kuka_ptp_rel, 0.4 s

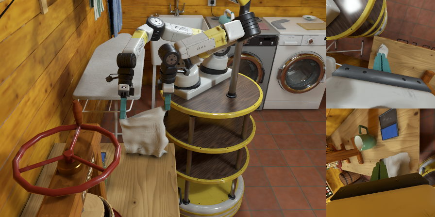R joints -48 80 68 78 -64 45 -109, 80 579 228, -35 44 -82, 61 -56 -56, 2. L joints 14 -57 -70 131 -51 75 -15, -70 437 285, 8 -8 -99, -70 70 -12, 2. Camera -846 1279 986, 59 -61 -53, -72 -70 1

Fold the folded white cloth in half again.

R: PTP_REL {A1 -3.91, A2 6.46, A3 -1.87, A4 -4.53, A5 -3.14, A6 -7.03, A7 -0.53}
R: GRIP(3.0)
L: PTP_REL {A1 -5.20, A2 -2.01, A3 -10.27, A4 -2.34, A5 -9.68, A6 -4.76, A7 0.25}
L: GRIP(2.9)
